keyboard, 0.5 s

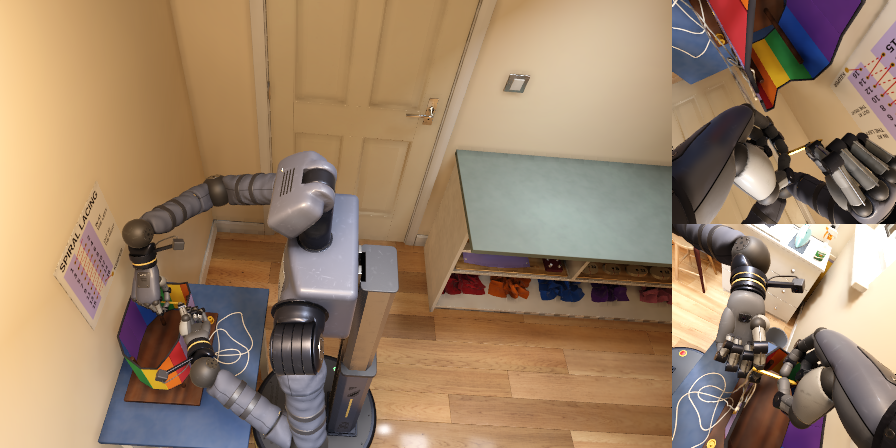R -366 1209 641, 22 97 8, -5 10 -99, 0, tips 17 37 106, 19 52 108, 7 44 68, -10 41 60, -21 41 55. L -333 1206 651, -36 -45 82, 14 -89 -43, 0, tips 17 -37 106, 19 -52 108, 7 -44 67, -10 -41 60, -21 -40 54. Base. Camera 1600, 6 79 61, 100 -7 0

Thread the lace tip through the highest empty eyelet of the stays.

R> z7 thumb 1 -6 0 index -1 10 0 middle 0 0 5 ring 0 -1 4 little 0 -1 2
